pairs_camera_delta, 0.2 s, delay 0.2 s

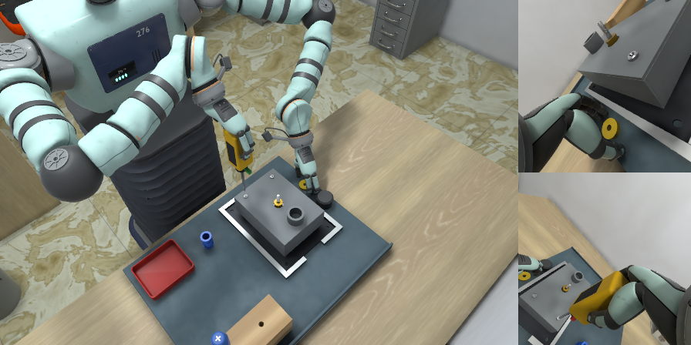R -43 -54 801, 6 62 79, 66 57 -49, 36, tips 12 14 104, 18 63 105, 4 63 105. L 123 29 1044, 5 61 79, -41 -71 58, 51, tips 13 -7 104, 18 -71 105, 4 -71 105. Base. Camera 877, -5 -61 -79

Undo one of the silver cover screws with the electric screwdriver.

R: position x=+0 y=+0 z=-1 grip=-15 thumb thumb_x=+5 thumb_y=+31 thumb_z=-10 index index_x=-1 index_y=-20 index_z=-5 middle middle_x=+0 middle_y=-12 middle_z=-3 | L: position x=+0 y=-26 z=-37 rotation rx=+0.2 ry=+0.5 rz=+0.8 grip=-10 thumb thumb_x=+0 thumb_y=-6 thumb_z=+0 index index_x=+0 index_y=+4 index_z=+0 middle middle_x=+0 middle_y=+1 middle_z=+0 | base forward=+0 left=+0 turn_left=+0.0
